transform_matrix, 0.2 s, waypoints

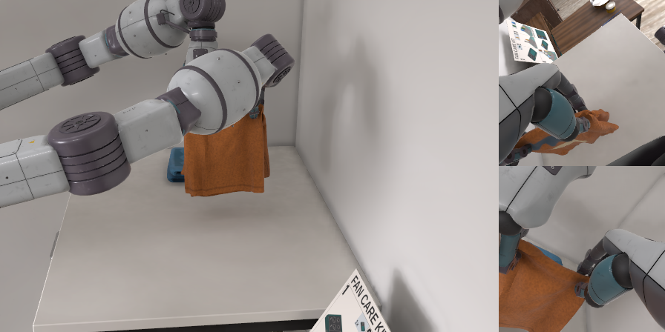R 930 198 293, 5 34 -94, 14 93 34, 2, tips 22 51 151, 31 73 154, 6 73 154. L 789 220 290, 1 34 -94, 3 94 35, 3, tips 22 -48 152, 28 -72 154, 6 -72 153. Base. Camera 652 -1277 775, 17 91 -39, 99 -17 3
right matrix: -0.989 0.136 0.051 0.930 0.146 0.931 0.335 0.198 -0.002 0.339 -0.941 0.293; gripper: 0.002; thumb: 0.022 0.051 0.151; index: 0.031 0.073 0.154; middle: 0.006 0.073 0.154
left matrix: -0.999 0.033 0.013 0.789 0.035 0.938 0.345 0.220 -0.001 0.345 -0.939 0.290; gripper: 0.003; thumb: 0.022 -0.048 0.152; index: 0.028 -0.072 0.154; middle: 0.006 -0.072 0.153
base: 0.000 0.000 0.000

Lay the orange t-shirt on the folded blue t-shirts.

right matrix: -0.989 0.134 0.054 0.926 0.145 0.930 0.337 0.198 -0.005 0.341 -0.940 0.297; gripper: 0.000; thumb: 0.025 0.074 0.141; index: 0.029 0.054 0.147; middle: 0.006 0.064 0.150
left matrix: -0.999 0.031 0.017 0.786 0.035 0.938 0.346 0.219 -0.005 0.346 -0.938 0.293; gripper: 0.000; thumb: 0.025 -0.074 0.141; index: 0.029 -0.054 0.146; middle: 0.006 -0.063 0.149
base: 0.001 0.000 0.001
